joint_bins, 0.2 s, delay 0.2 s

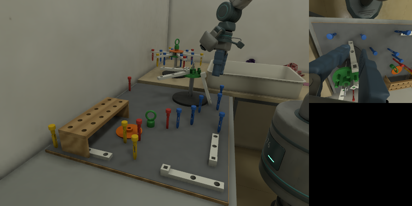R joints 41 14 124 12 46 -25, 361 -242 176, 6 15 -99, 42 89 16, 29. Torso joints 142. Base. Camera 485 648 409, 15 -90 -41, -98 -18 3

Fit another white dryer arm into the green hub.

103 131 126 129 124 146 83 128 128 128 128
